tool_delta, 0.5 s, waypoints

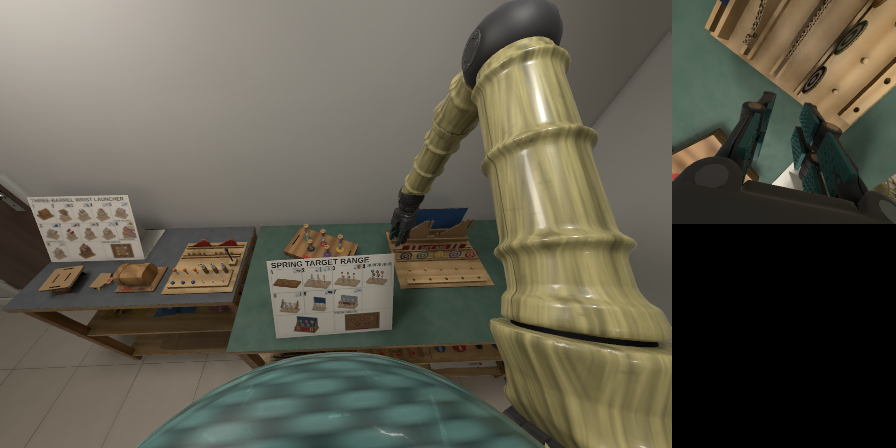R 264 720 626, 0 100 0, 40 0 -92, 30. Base. Camera 1664, 0 71 70, 100 0 0

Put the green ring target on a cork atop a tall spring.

R612564546500500543500 B500500500
